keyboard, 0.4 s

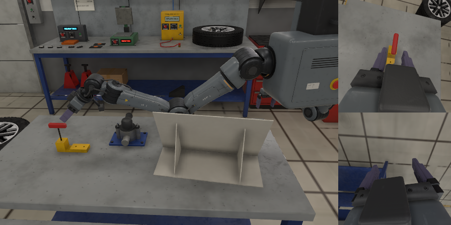R 626 760 1524, -3 100 9, 98 1 17, 94. L -452 513 964, -71 70 5, 7 -1 100, 44. Base. Camera 1554, -1 47 89, 100 2 0

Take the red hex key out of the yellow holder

L> a34 f33 w4
